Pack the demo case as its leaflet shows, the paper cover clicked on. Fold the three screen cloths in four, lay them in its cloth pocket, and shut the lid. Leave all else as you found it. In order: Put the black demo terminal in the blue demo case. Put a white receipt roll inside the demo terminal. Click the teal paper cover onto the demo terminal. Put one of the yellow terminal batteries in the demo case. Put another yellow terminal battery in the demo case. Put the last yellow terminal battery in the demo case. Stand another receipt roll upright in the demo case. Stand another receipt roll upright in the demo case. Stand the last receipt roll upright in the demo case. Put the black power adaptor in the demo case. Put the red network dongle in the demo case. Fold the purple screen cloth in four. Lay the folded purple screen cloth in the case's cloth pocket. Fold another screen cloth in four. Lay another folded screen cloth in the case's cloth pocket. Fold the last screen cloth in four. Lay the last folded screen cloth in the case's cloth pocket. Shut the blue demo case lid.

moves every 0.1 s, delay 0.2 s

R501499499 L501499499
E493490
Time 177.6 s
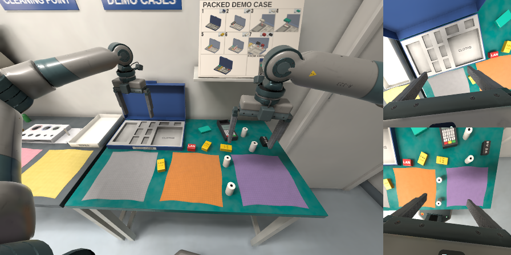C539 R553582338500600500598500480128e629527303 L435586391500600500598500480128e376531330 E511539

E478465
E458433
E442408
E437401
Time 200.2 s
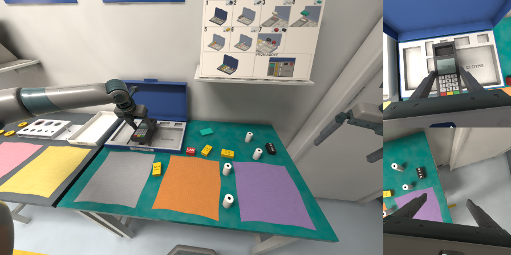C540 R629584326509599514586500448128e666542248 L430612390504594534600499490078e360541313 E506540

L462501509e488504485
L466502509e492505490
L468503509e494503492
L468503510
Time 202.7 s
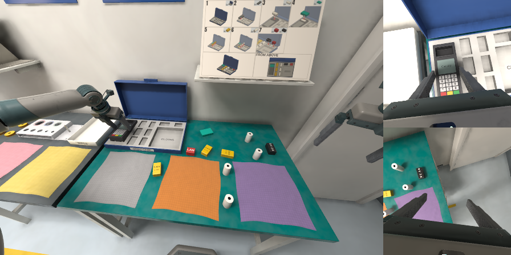C540 R629584326509599514586500448128e666542248 L400620399504594534599500489078e352547304 E506540

L500502498
L500502498
L500502499
hold
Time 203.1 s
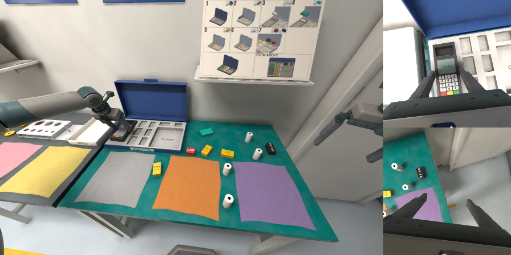C540 R629584327509599514586500448128e666542248 L400622398504594534599500489078e352547304 E506540

L500501499500500500516
hold
hold
hold
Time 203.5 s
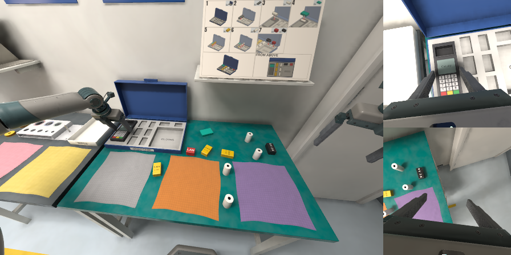C540 R629584327509599514586500448128e666542248 L400622398504594534599500489094e352547304 E506540

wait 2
L500490495
L499481491
L498474488
L499474488
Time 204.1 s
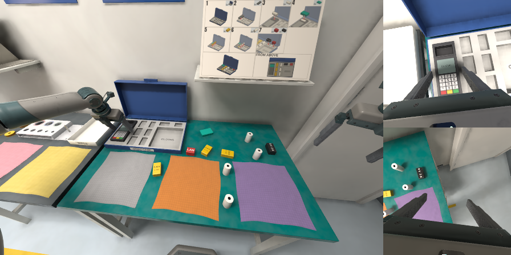C540 R629584327509599514586500448128e666542248 L400620397504594534599500489094e351547302 E506540

L502476487e497490494
L508478487500501499463
L520482484500506499500
L533487481501512498500
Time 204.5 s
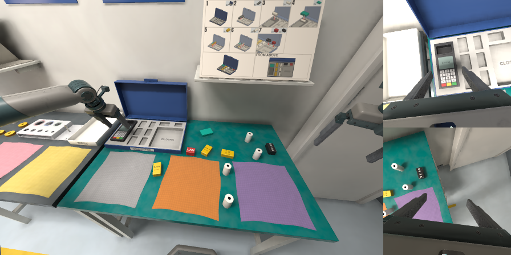C540 R629584327509599514586500448128e666542248 L401611393504594535599500489088e349543299 E506540

L544490479502517497500
L550492478503518496500
L552493477503519496500
L553494476503519496500e504497506
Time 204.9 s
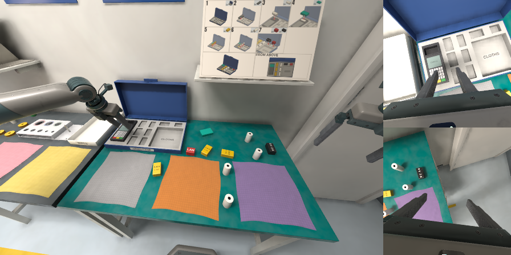C540 R629584327509599514586500448128e666542248 L415607386513593535596497471057e349543299 E506540

L553494476502519496500
L553494476502518496500
L553494476502518496500
L552494476503519496500
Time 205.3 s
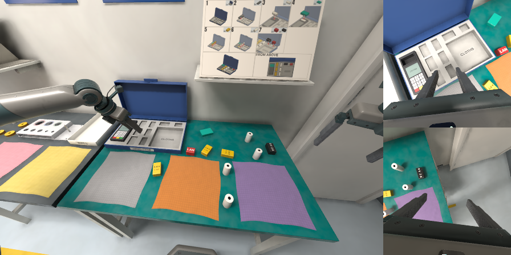C540 R629584327509599514586500448128e666542248 L434605378525591534586495450057e351542301 E506540

L552494476503519496500e511498516
L552494476503519496500e513497518
L553495476502518495500e515497520
L552497476502518495500e518500522
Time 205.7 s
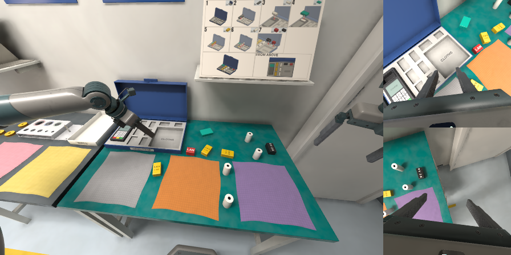C540 R629584327509599514586500448128e666542248 L453603369536588530572494431057e355542307 E506540

L552499476502518496500e518499523
L552500476503519496500
L552502477503518496500
L551504477503517496500
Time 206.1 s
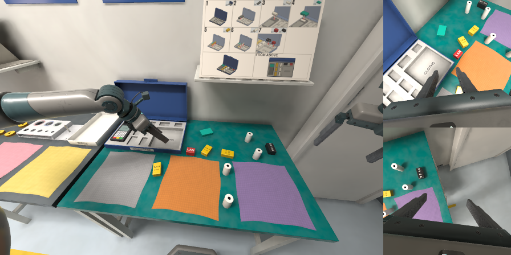C540 R629584327509599514586500448128e666542248 L472603361547585523554493416057e361541315 E506540

L551506477503517496500
L551508477502516496500
L551510478502516496500e535508529
L552512478502516496500e537509529
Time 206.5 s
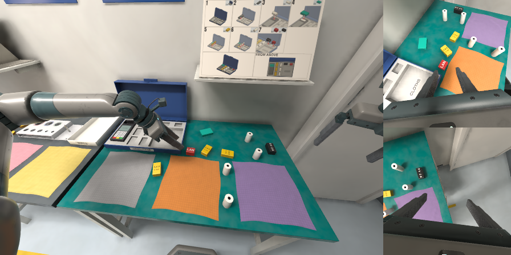C540 R629584327509599514586500448128e665542248 L491605353554583515534494406057e372544325 E506540

L551513478503516497500e538510528
L551513477503516497500e540513527
L550513478503516496500e543515525
L550513478502516496500e544516524
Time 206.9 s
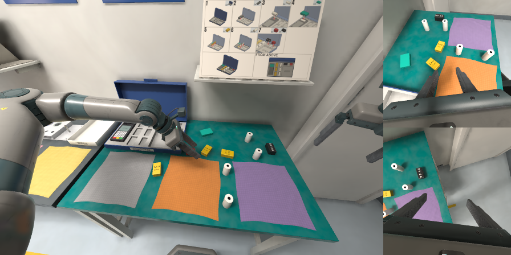C540 R629584326509599514586500448128e665542248 L510610345559580505514496401057e386546336 E506540

L550513478503517496500e545514522
L547513478503516496500
L532507485502510497500
L515502493
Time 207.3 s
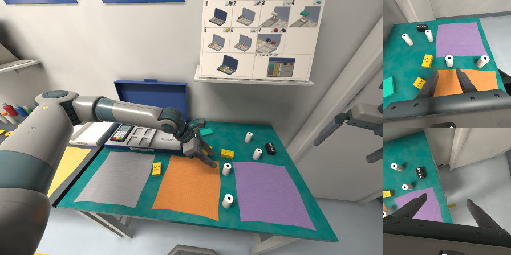C540 R629584326509599514586500448128e665542248 L529615337563578495493499400057e402551344 E506540

L502499498500501499500
hold
hold
hold
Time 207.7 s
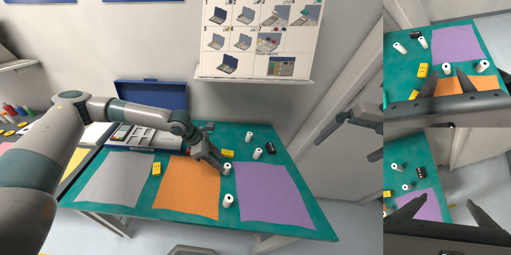C540 R628583326509599514586500448128e665542248 L533615335564577493489499401057e406553345 E506540

L505509499
L510519498
L514527498501500500500
L514527499
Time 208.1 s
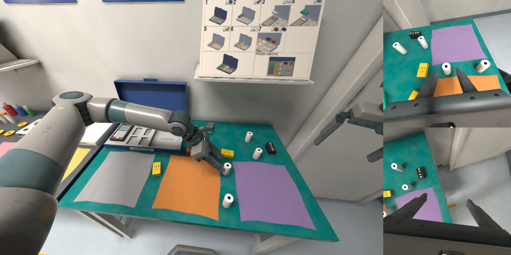C540 R629584327509599514586500448128e665542248 L534618335564577493489499401057e407555346 E506540

L510520499
L506513499
L503507499
L502505498
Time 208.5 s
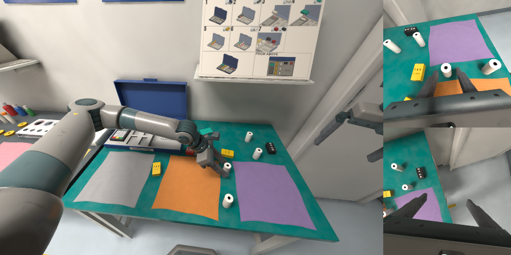C540 R628584326509599514586500448128e665542248 L539627335564577493489500401057e412561347 E506540

hold
L500501499
hold
L499499499500500500460
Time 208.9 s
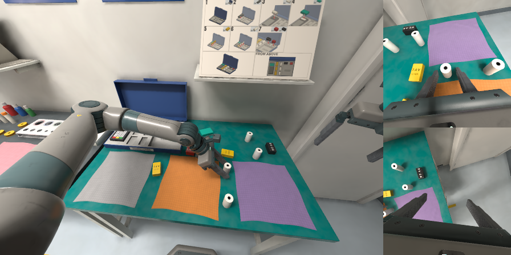C540 R628584326509599514586500448128e665542248 L539628335564577493489500401057e413562347 E506540

L499499499500500500460
L499499499500500500460
L499499499500500500471
hold
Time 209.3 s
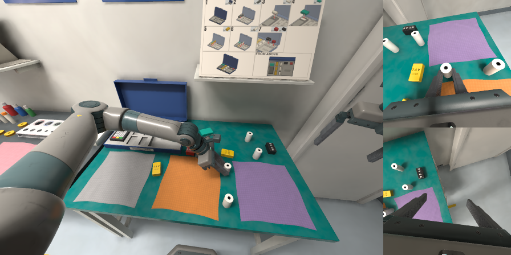C540 R628584326509599514586500448128e665542248 L539628335564577493489500401029e413562347 E506540

hold
L499488499
L499476499
L499468499e500478501
Re500498501 L499468499e499475502
L496469502
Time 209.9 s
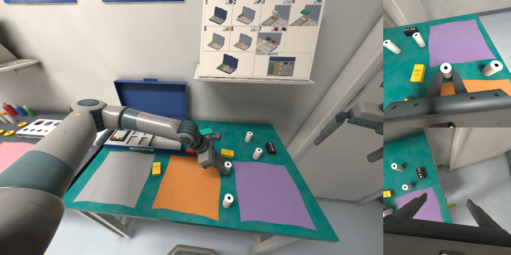C540 R628584326509599514586500448128e665542248 L539623335564577493489500401029e413558347 E506540

L489473504500500501500
L477477511501500506500
L465484516501500513500
L455489521502500517500
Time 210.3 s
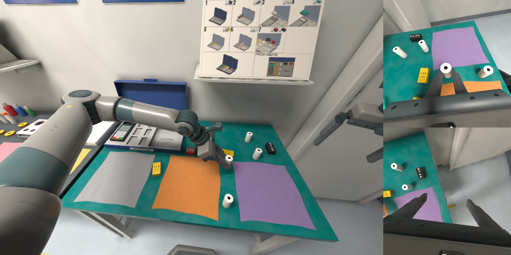C540 R628584326509599514586500448128e665542248 L537613336563578493489500401029e410549346 E506540

L449492524502500519500
L445494527502500520500e488469493
L443494527502500520500e491471493
L443494527502500520500e492473493
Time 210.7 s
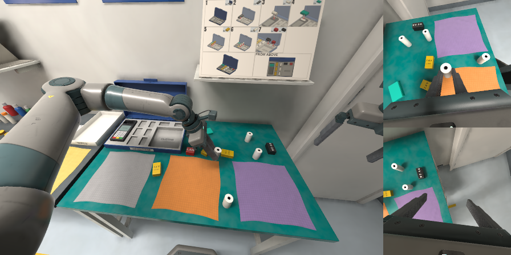C540 R628584326509599514586500448128e665542248 L521609344546589495489500401029e405538344 E506540

L443494527502500520500
L443493527502500520500
L443493528502500520500
L442493528502500520500e499481495
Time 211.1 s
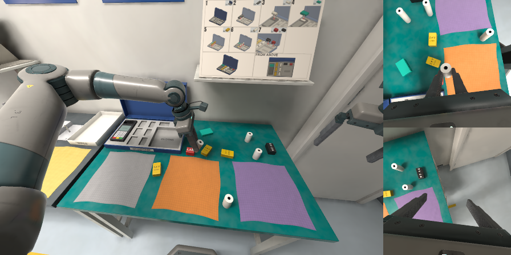C540 R629584326509599514586500448128e665542248 L501607355524597498489500401029e402530341 E506540

L442492528502500520500
L443492528503500520500
L443493528503500520500
L444495529503500520500e506489499
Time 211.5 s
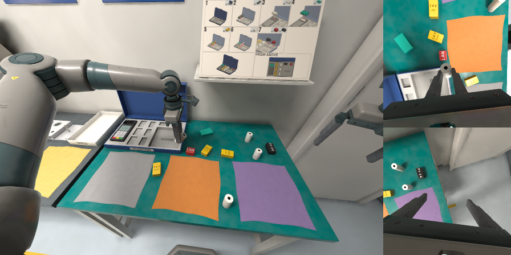C540 R629584326509599514586500448128e665542248 L481605365500600499489499401029e400524339 E506540

L443497530503500520500e508492501
L445498531503500519500e507494501
L445499532502500518500e506498502
L446501532502500517500e506501503
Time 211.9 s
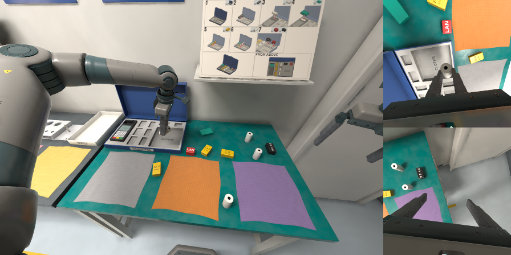C540 R629584326509599514586500448128e665542248 L461603375476597502489500401029e401520339 E506540

L446502533503500517500e505503503
L447504533503500517500e507505504
L447505534503500517500e508507505
L448506534502501516500e509509506
